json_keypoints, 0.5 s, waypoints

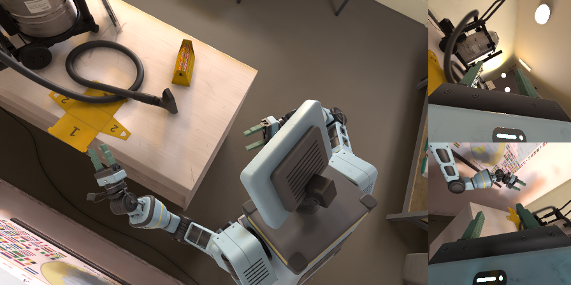R 372 -20 230, 17 97 -16, 51 5 86, 70. L 613 465 255, 92 -8 39, -37 -56 75, 70. Base. Camera 221 389 1129, 22 -30 -93, -55 -82 14
{"right": {"points": [352.6, -137.1, 249.3, 349.6, -22.6, 191.8, 395.4, -17.9, 269.2]}, "left": {"points": [502.9, 474.9, 208.6, 596.5, 439.7, 288.8, 629.5, 489.8, 221.7]}, "base": [0.0, 0.0, 0.000]}

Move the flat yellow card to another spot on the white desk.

{"right": {"points": [343.6, -136.0, 192.9, 329.6, -25.6, 129.4, 349.8, -10.1, 215.7]}, "left": {"points": [586.4, 471.5, 83.7, 707.5, 470.4, 125.5, 704.0, 496.6, 39.5]}, "base": [0.1, 0.0, 0.000]}
